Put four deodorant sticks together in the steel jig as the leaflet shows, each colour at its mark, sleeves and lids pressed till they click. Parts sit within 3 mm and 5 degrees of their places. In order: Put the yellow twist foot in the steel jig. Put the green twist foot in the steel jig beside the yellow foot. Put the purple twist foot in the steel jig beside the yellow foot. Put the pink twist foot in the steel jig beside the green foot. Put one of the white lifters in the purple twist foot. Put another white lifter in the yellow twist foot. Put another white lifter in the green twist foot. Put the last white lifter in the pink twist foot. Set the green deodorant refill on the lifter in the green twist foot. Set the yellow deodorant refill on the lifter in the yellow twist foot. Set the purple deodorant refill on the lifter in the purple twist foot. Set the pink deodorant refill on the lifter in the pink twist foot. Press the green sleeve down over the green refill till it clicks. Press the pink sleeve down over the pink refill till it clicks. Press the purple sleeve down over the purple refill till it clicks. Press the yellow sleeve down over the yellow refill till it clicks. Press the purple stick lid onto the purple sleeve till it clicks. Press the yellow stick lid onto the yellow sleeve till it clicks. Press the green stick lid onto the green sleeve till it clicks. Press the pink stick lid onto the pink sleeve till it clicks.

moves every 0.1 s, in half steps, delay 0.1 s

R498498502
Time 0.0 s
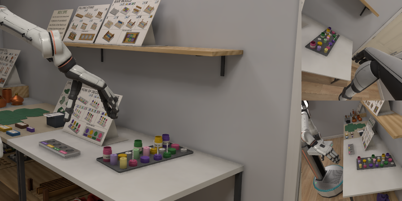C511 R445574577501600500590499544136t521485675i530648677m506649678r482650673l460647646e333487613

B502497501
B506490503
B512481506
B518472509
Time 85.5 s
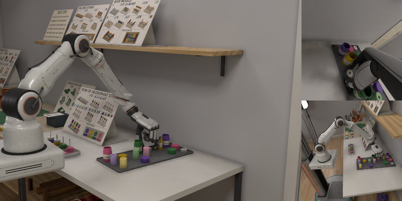C511 R497648716500600501598500481022t521536676i522597678m509562605r486557594l470555584e418516654

R500500498i499495500
Rt500503500i500495500
Ri500495500
Rt500503501i501494500
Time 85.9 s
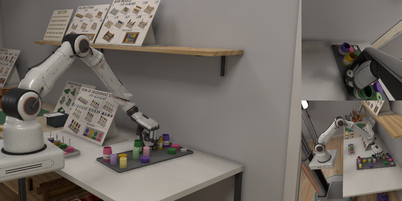C511 R497648716500600501598500481016t522540676i522592678m509562605r486557594l470555584e418516654

R498494498t500499500i500498499r499500499
R498474498m500500498r499500498l500500499
R498448496t500500499l500500498
R486424495t500503500i499499500m500500497r500500498
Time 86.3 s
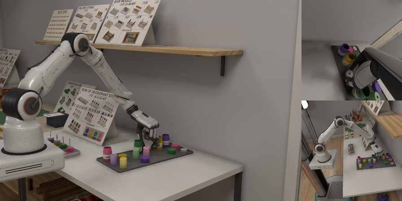C511 R497644716500600501598500481016t521539677i522590678m509562604r486557593l470556584e417514653

R469414490
R445420485
R425440480
R411466477498500500500
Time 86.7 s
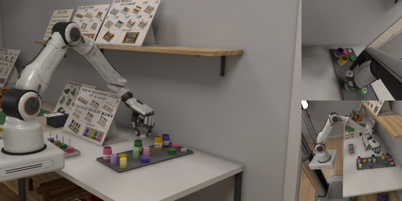C511 R488627714501600502598500481015t521540677i521591678m509562602r486557591l470556582e410503646

R402486473r500501499l500500499
R396496474
R396496476
R397498478
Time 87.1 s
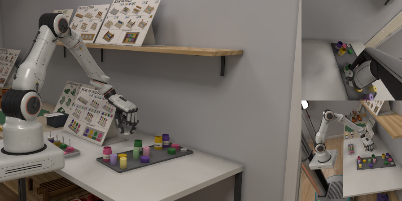C511 R467624709502600501598499481015t521540677i521591678m509562602r486558590l469556582e399495640

R397498480
R395498484
R395498488498500502500
R395498492
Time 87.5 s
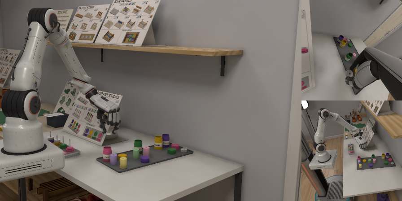C511 R444623706502600501598498481015t521540677i521591678m509562602r486558590l469556582e389490635

R396498496
R396498502
R398498504
R396496508
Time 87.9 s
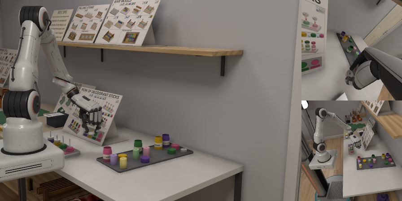C511 R422623706502600501598498481015t521540677i521591678m509562602r486558590l469556582e381488633

R398496510
R398500510
R402502509498500502500
R414504509
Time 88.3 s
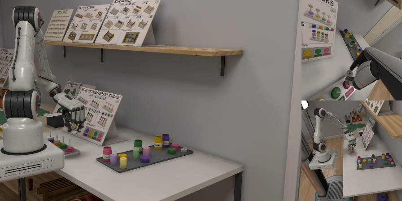C511 R399623708502600501598498480015t521540677i521591678m509562602r486558590l469556582e373489634

R432508508
R458510504
R476512501
R490508499
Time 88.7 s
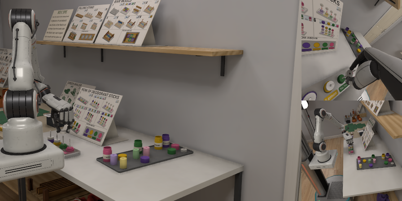C511 R387624710502600500598498480015t521540677i521591678m509562602r486558590l469556582e368491637

hold
hold
hold
hold
hold
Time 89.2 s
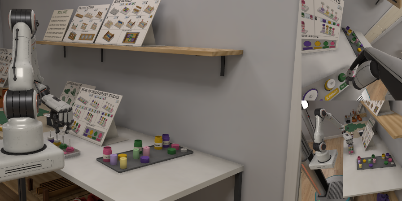C511 R386625710501600500598499481015t521540677i521591678m509562602r486558590l469556582e367491638

hold
R502500500
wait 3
R502506498
R504514498502500500500
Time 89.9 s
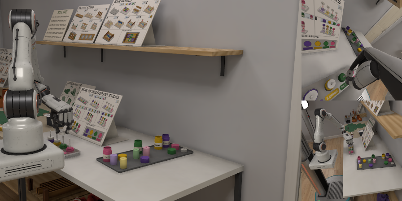C511 R386626710501600500598499481015t521540677i521591678m509562602r486558590l469556582e367491638

R504518498
R502522498
R500536500
R500546498
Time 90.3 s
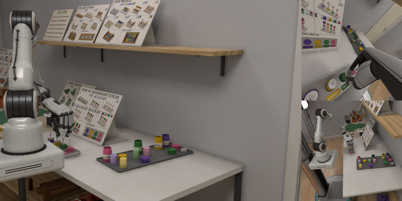C511 R386631710501600501598499480015t521540677i521591678m509562602r486558590l469556582e367492640

R500542498
R502528498
R502512498
hold
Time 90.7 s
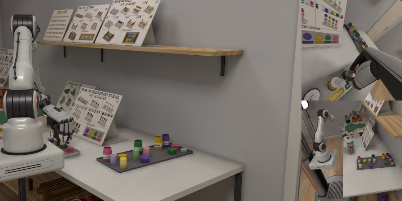C511 R386639710501600500598499480015t521540677i521591678m509562602r486558590l469556582e366496646

hold
R500500500i500499500
Rt500501500
Rt500499500i500501500
R502492498t500498500i500501500
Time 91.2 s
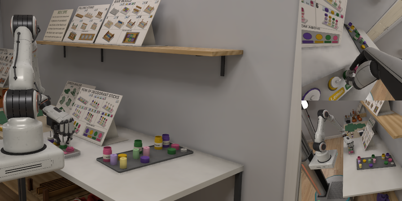C511 R386639711501600501598499480015t521540677i521591678m509562602r486558590l469556582e366497647

R504470498t500497500i500502500
R508446498t500497500i499503500
R524426499i499505500m500500501r500500501l500500501
R544416500m500500502r500499502l501500502
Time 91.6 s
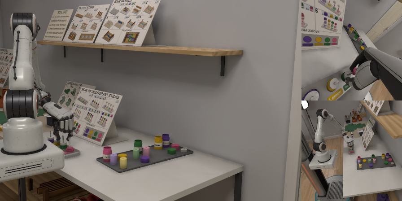C511 R387633711501600501598499481019t521537677i522592678m509562602r486558590l469556582e367494642

R570426500i500503500m500500503
R588448499498502500500t500501500r500500502l501500502
R602472500
R608490502500502498500r500500501
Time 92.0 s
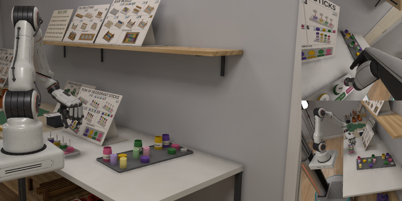C511 R401618711500600500598500480022t521536677i522596678m509562605r486557592l470555584e374488632

R610504500
R610512500
R610516500502502498500
R608516500
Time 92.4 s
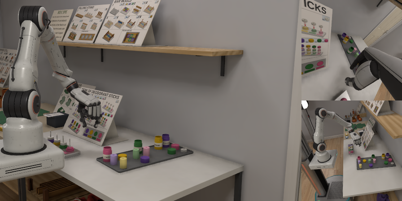C511 R425618711500600500598500480021t521537677i522596678m509562605r486557593l470555584e381488633

R608518500
R606518500502502498500
R608518500
R610516500500502496500
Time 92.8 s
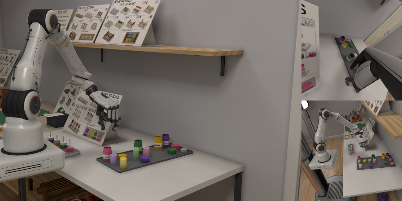C511 R448621711499600500598501479021t521537677i522596678m509562605r486557593l470555584e390491637

R608516498500502496500
R606518498502502498500
R608518500
R608516500502502496500
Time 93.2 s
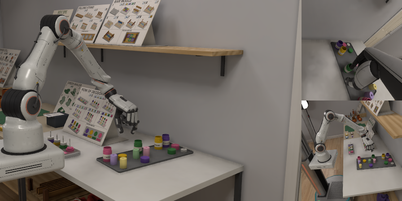C511 R472625711499600500597501477021t521537677i522596678m509562605r486557593l470555584e401497642

R608516500
R608518500502502498500
R608518500502502498500
R608516500
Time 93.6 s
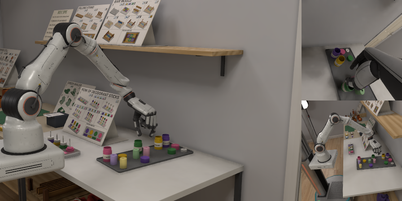C511 R496629712499600500597501476021t521537677i522596678m509562605r486557593l470555584e413505646

R606516500502502496500
R608518498
R608522498502502498500
R604522500
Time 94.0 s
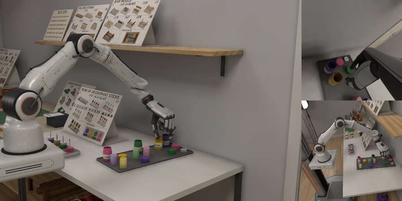C511 R520632712499600500597501475021t521537677i522596678m509562605r486557593l470555584e425517649

R590522501
R572520500
R548518497
R526516499
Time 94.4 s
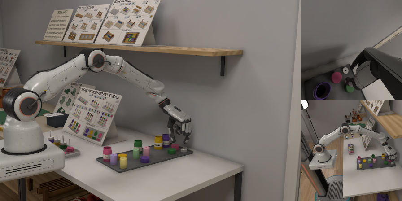C511 R539637712498600500597501475021t521537677i522596678m509562605r486557593l470555584e436533651

R512510499
hold
hold
hold
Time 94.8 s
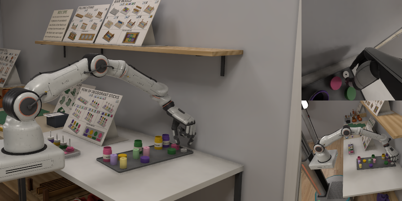C511 R543639712500600501597501475021t521537677i522596678m509562605r486557593l470555584e438536651

R500520498500502498500
R500538498
R498540498502500498500
R500522500502500498500
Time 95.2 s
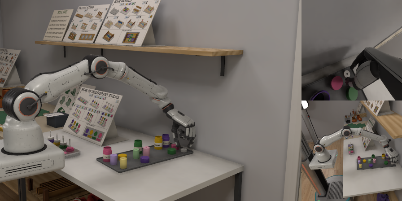C511 R543644712500600500597500474021t521537677i522596678m509562605r486557593l470555584e439539652

R498510498
hold
hold
R500498498
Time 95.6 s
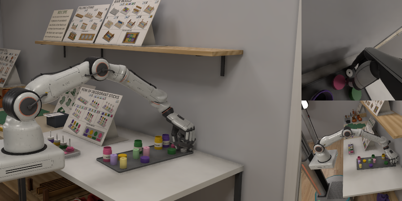C511 R543647712501600501597499474021t521537677i522596678m509562605r486557593l470555584e439540652

Rt501505500i500496500
Rt500507500i500494500
R500500498i500494500
Rt500506499i500493499
Rt500503499i500497499m500500499
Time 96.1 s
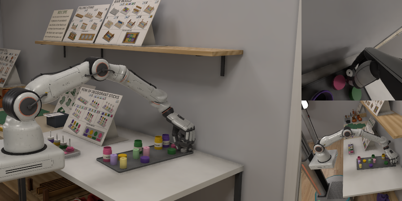C511 R543647712501600501597499474015t521541677i522592679m509562605r486557593l470555584e439540652

Rm500500498r500500498l500500499
Rl500500498
R498494498m500499498r500500498
R494474498
R486450499500500498500
R462432496
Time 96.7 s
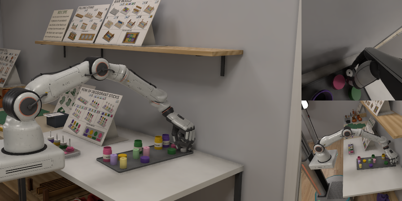C511 R543646712501600501597499474014t521542677i522592678m509562603r486557591l470555583e439539652

R435432492
R413444491
R403462487
R395474488
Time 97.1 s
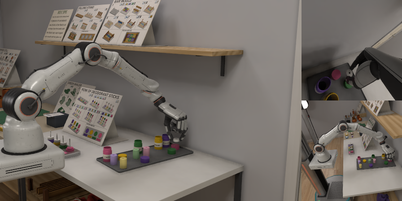C511 R531632711503600502596498474014t521542677i522592678m509562603r486557591l470555583e430522649

R393482488
R395490488
R395494486
R393496486
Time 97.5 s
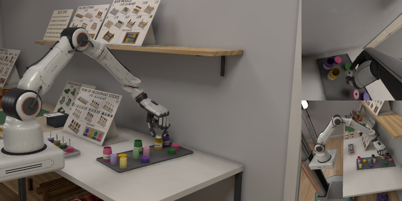C511 R508628709503600502596497474014t521542677i522592678m509562603r486557591l470555583e417508646

R391496488
R393494488498500502500
R395494488
R393496488
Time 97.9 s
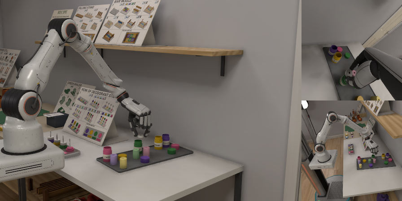C511 R484627707503600502596497474014t521542677i522592678m509562603r486557591l470555583e406499642

R393496488
R391496486
R393494486
R395494488
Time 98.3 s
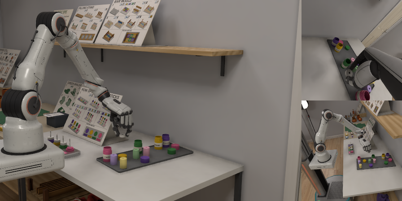C511 R458626704503600501596497474014t521542677i522592678m509562603r486557591l470555583e392492637

R395496488
R393496486498500502500
R393494488
R393496488
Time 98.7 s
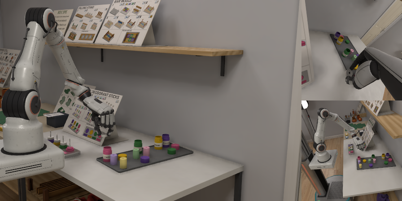C511 R438625702504600501596497474014t521542677i522592678m509562603r486557591l470555583e385489634

R393498488
R395498488
R397500488
R411504489
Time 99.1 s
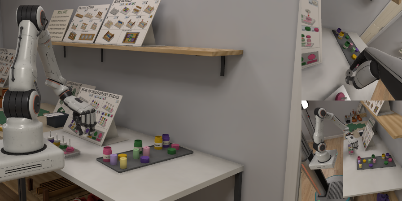C511 R414625700504600501596496474014t521542677i522592678m509562603r486557591l470555583e377487632

R429506492
R452508495
R472508498
R488506499
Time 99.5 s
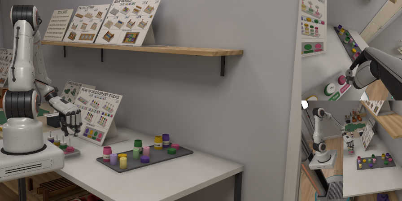C511 R399626698504600501596497474014t521542677i522592678m509562603r486557591l470555583e372488632

R498502500500500502500
hold
hold
R500498498
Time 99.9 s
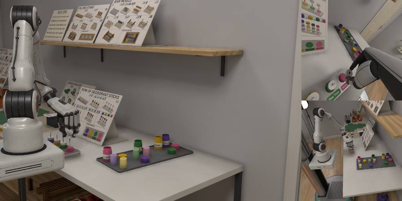C511 R397627698503600501596497474014t521542677i522592678m509562603r486557591l470555583e371488632

hold
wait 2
R502504496498500502500
R502512496
R502520498
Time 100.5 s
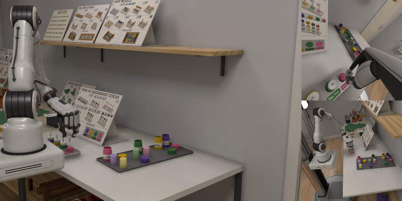C511 R397627698502600500596498474014t521542677i522592678m509562603r486557591l470555583e372488632

R502526498
R502536498
R500542498
R500536498
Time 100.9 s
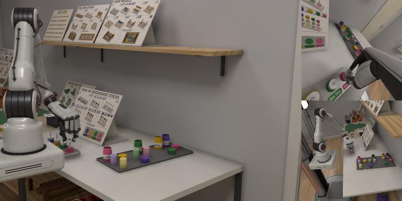C511 R397633698502600500596498474014t521542677i522592678m509562603r486557591l470555583e371490637

R500522498500500500500
R502510498
hold
hold
